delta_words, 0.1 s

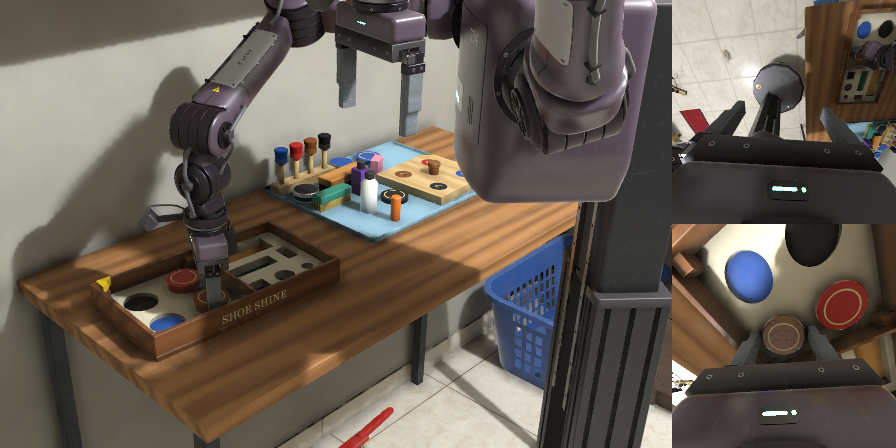R -195 700 1147, 0 100 0, -29 0 96, 68. L 51 315 939, 0 100 0, -56 0 83, 110. Base. Camera 734, 0 44 90, 100 -1 0

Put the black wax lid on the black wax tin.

R up 19 tipaway 0 L right 0 tipaway 0
